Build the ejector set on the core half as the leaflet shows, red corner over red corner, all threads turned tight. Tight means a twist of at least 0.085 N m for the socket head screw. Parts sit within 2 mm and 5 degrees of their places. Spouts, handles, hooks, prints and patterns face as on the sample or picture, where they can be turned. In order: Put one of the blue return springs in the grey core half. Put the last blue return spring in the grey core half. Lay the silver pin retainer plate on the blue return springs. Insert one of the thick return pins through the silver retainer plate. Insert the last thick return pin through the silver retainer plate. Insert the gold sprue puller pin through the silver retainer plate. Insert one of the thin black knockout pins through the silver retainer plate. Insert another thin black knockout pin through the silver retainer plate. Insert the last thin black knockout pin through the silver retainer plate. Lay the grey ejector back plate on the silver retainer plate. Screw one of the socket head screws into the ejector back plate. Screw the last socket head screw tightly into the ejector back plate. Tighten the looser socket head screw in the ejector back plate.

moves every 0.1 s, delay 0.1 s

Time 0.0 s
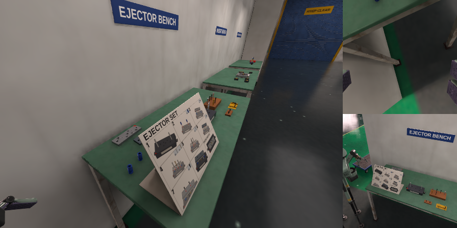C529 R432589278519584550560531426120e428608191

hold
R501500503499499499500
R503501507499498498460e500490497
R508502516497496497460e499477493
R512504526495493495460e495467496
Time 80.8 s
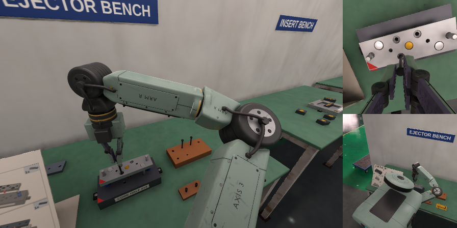C529 R459583323500600500598500518009e546545310

R501523500
R501523500
R501520501
R500516500
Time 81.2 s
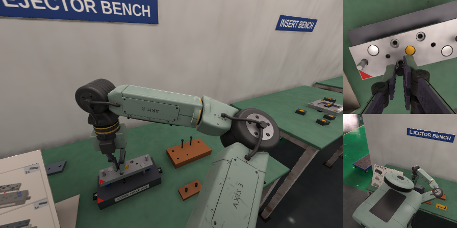C529 R460593323500600500598500518009e547549310

R500513500
R500508500500499500507
hold
R500501500
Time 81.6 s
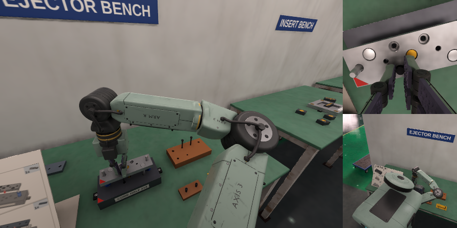C529 R460596323500600500598500519016e548551311

hold
R500500500
hold
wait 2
R500494500
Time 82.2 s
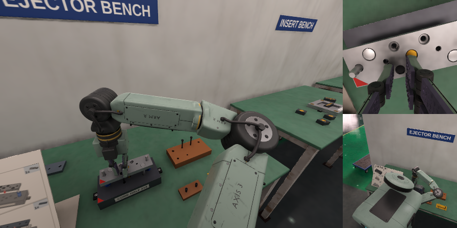C529 R460596323500600500598500519016e548551311

R500489500
R500483500
R501482501
R506484505
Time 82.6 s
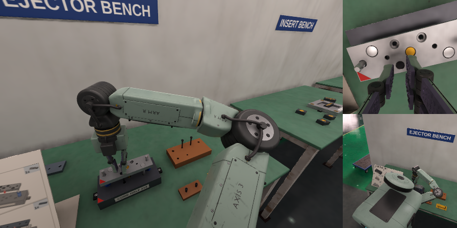C529 R460590323500600500598500519016e547548310

R514490511500500500508
R524496520
R533499528
R540501533
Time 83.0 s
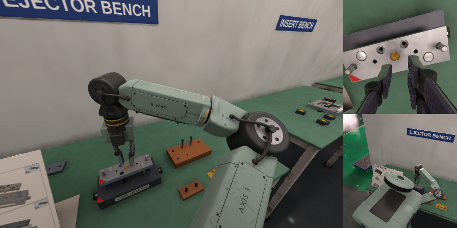C529 R469588330500600500598500519024e553551307

R544502536500501500500
R545503537e520504482
R545503537e517500482
R545503538
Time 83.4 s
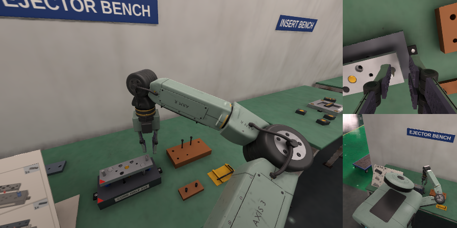C529 R487589345499600500598501518024e561554300

R545505538
R544509537e508498489
R544512536e506496490
R540512533
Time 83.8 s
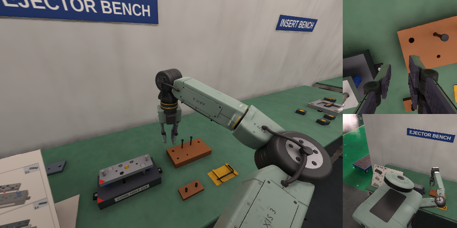C529 R505592360499600499598501518024e565555297

R533512528
R524510521
R514506513
R506503507
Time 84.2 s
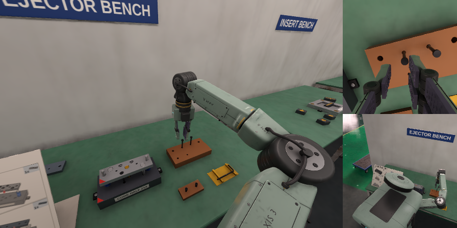C529 R516596369499600500598501518024e566558297

R502501502
hold
hold
R499503500
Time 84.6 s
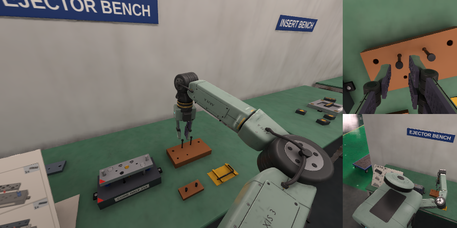C529 R517596369500600500598500518024e566558297

R498506500
R499511500
R499513500500500500483
R500511500
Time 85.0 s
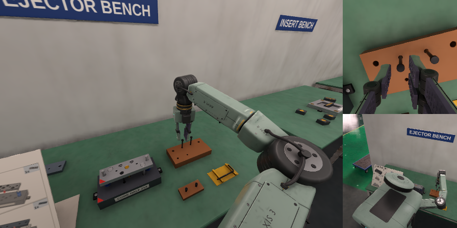C529 R516599370500600500598500518024e566559297

R500506500
R500502500
hold
hold
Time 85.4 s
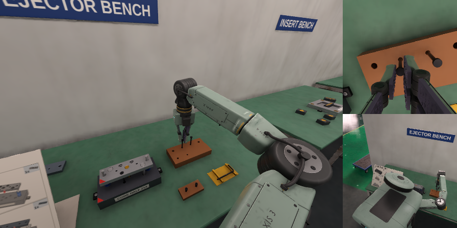C529 R516601370500600500598500518010e567560297

R500490500
R500478500
R499464500
R497457498
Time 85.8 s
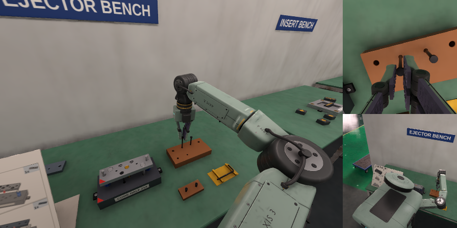C529 R516593369500600500598500518009e565556297

R490455493
R481461487
R470470480
R462480474
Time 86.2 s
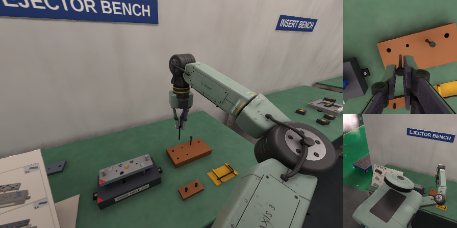C529 R509577365500600500598500518009e561548297

R455486469
R451489467
R451492466
R450495466
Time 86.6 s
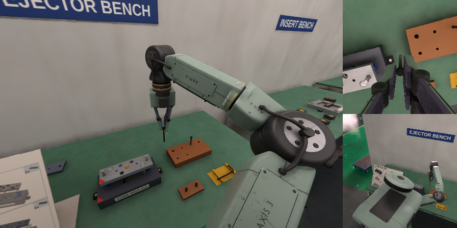C529 R490572352500600501598500518009e556541298

R450498466
R451501466e481497516
R453502468e480504522
R457502471e479501519
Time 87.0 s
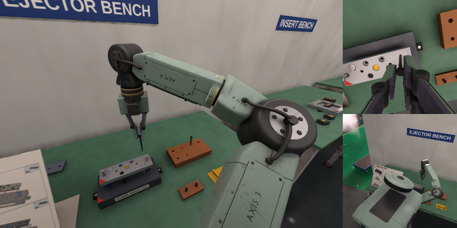C529 R470572338500600501598500518009e549539303

R464501476e480501517
R474500482e484506516
R486500491e490508512
hold
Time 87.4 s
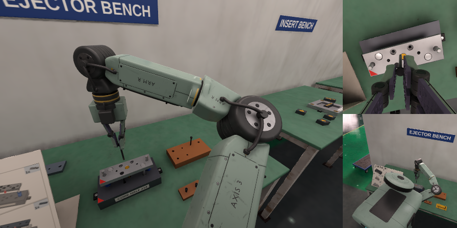C529 R459573330500600500598500518009e542540309

R500500500
hold
hold
R500500500499500500500
R499502500
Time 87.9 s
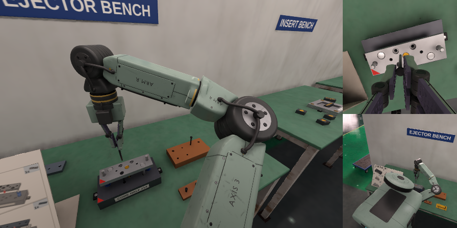C529 R459572330500600500598500518009e542540309

R496507500
R494512500
R493515500
R495515500
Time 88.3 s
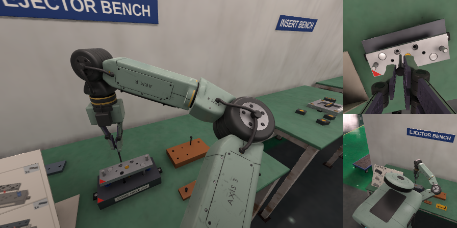C529 R457575330500600499598500518009e541541310

R497515500
R499517500
R500520500
R501523500
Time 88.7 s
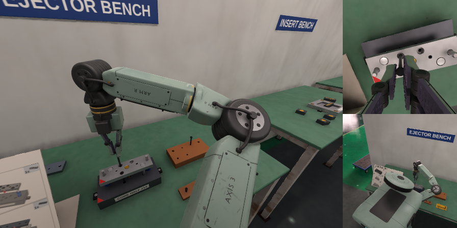C529 R456582330500600499598500518009e541543311

R501524500
R500522500
R500519500
R500514500
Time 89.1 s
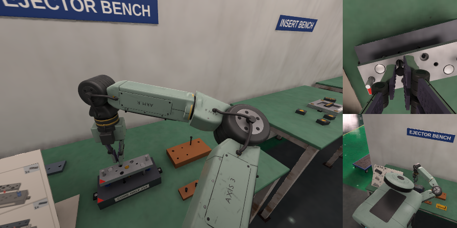C529 R456591330500600499598500518009e543547313

R500511500
R500507500500500500507
hold
R500500500
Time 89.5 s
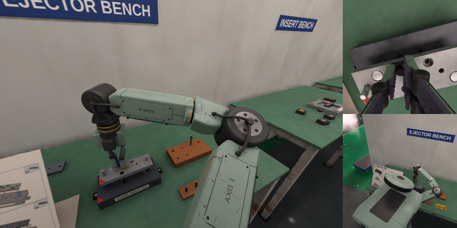C529 R456596330500600499598500518012e544549313

hold
hold
hold
R500495500
R500489500
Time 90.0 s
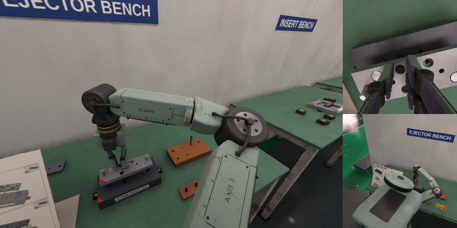C529 R456596330500600499598500518016e544549313

R500483500
R501481501
R507485504
R515490509500500500508
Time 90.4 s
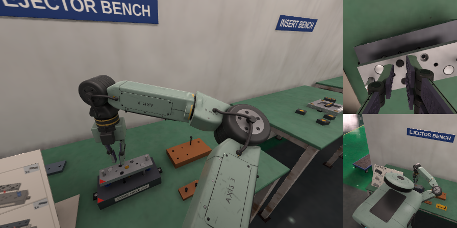C529 R457589331500600499598500518016e543546312

R526496517
R535499523
R543501527e526516489
R547502529
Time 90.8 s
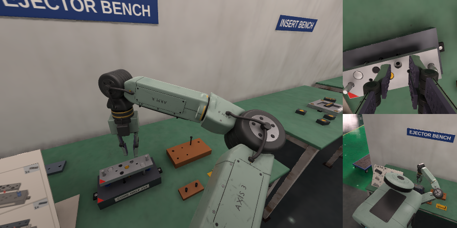C529 R470588339499600499598501518024e552550308

R549503530
R549502531501500499500
R549502531e518498480
R549502531e515494480
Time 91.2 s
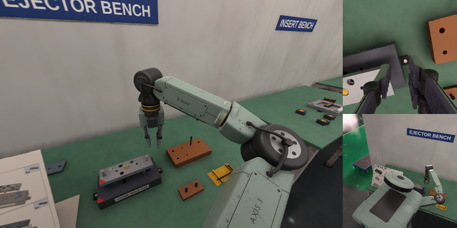C529 R490589352499600499598501518024e561555301

R549503531
R550506531
R549510531
R546512529e507505494
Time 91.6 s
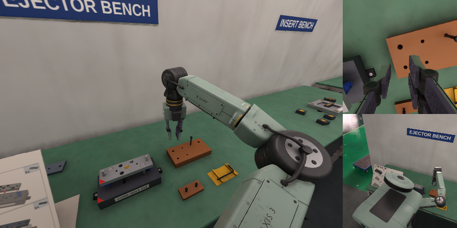C529 R511591364500600499598501518024e565556297

R541512526e504497493
R536510523e502497496
R527508517e501500499
R515505511
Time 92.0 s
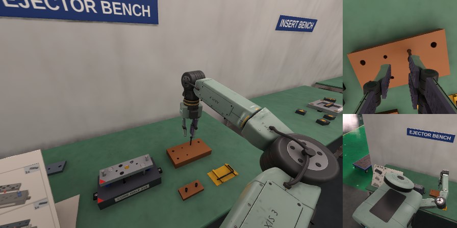C529 R525595373500600499598500518024e566556296

R507503505
hold
hold
hold
R499502500
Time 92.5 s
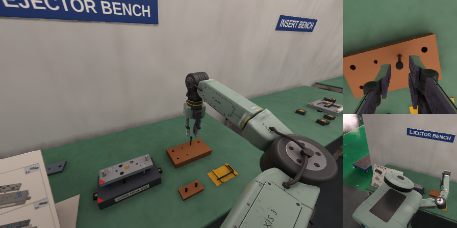C529 R528596375500600500598500518024e566557296

R499505500
R499510500
R499513500500500500483
R499511500
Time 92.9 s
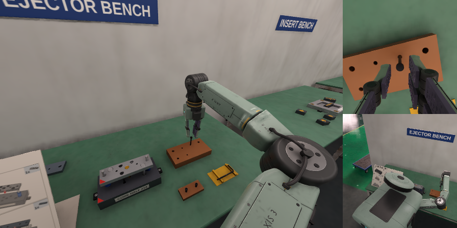C529 R528599375500600500598500518024e567558296

R500506500
R500502500
hold
hold
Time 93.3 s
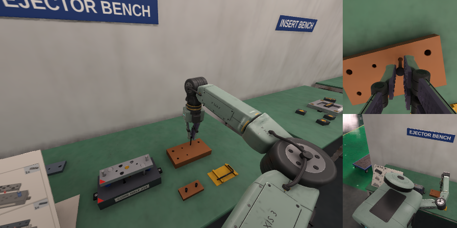C529 R527601375500600500598500518010e567559296

R500495500
R500487500
R500474500
R499463500
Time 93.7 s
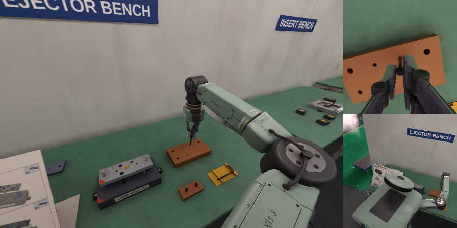C529 R527599375500600500598500518009e567558296

R495457497
R488457492
R478465485
R469473479
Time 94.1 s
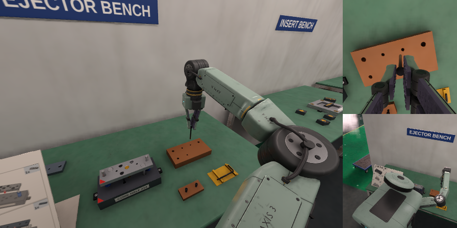C529 R525583374500600500598500518009e563550296

R460482473
R455487470
R453492468
R451494467500500501500
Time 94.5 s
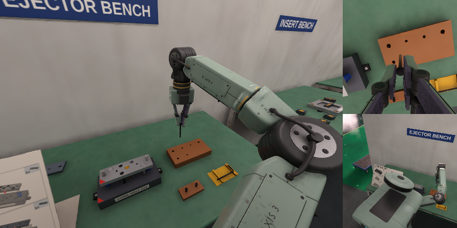C529 R508574362501600501598499518009e560542295

R451496467
R451498467
R451500467e487498512
R452502468e486504518
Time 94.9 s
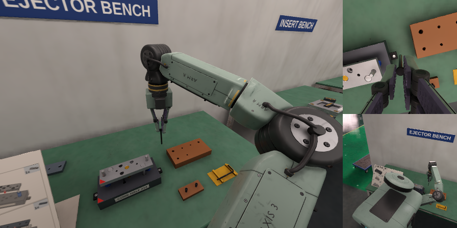C529 R490572350500600501598499518009e557539295

R457502471e485501516
R463501475e485501515
R473500481e487505515
R483501489e492508513
